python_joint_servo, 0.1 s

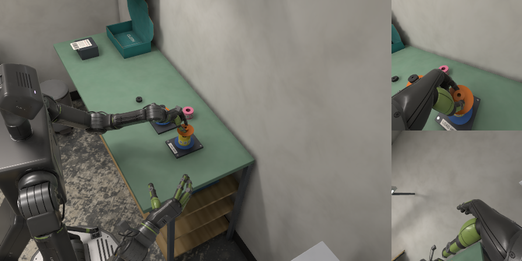R joints 3 34 34 125 -79 48 -143, 418 -286 408, 33 94 4, 86 -32 40, 96, tips 15 -12 123, 21 106 124, 4 106 125, -13 107 122, -28 104 102. L joints 41 13 -29 88 -5 -86 93, 647 180 128, 46 -27 -85, -52 -85 0, 14, tips 15 -25 124, 15 -64 125, 7 -45 63, -10 -43 56, -22 -42 51. Torso joints 451. Base. Camera 228 -889 1301, 28 63 -72, 94 -35 6
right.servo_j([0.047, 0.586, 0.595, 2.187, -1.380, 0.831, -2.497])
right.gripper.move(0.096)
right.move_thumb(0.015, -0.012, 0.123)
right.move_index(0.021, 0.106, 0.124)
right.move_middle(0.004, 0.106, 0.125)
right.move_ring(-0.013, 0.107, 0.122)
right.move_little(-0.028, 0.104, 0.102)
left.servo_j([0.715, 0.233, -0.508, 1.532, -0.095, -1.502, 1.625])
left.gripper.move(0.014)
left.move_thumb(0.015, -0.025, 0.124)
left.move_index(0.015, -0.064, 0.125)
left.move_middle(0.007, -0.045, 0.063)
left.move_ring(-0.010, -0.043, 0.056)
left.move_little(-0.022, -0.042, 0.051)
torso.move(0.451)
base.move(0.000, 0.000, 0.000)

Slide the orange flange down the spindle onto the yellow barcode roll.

left.servo_j([0.703, 0.239, -0.507, 1.541, -0.098, -1.496, 1.627])
left.gripper.move(0.000)
left.move_thumb(0.016, -0.033, 0.123)
left.move_index(0.016, -0.058, 0.124)
